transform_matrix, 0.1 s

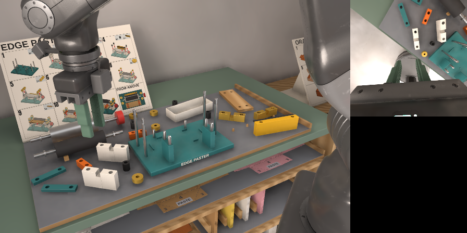R 527 103 1017, -1 0 -100, 19 -98 0, 32. Base. Camera 122 483 1319, 44 -76 -48, -87 -49 -4
matrix: 0.983 0.185 -0.005 0.527 0.185 -0.983 -0.001 0.103 -0.005 0.000 -1.000 1.017; gripper: 0.032
base: 0.000 0.000 0.000

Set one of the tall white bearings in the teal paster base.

matrix: 0.975 0.224 0.002 0.542 0.224 -0.975 0.002 0.079 0.003 -0.002 -1.000 0.973
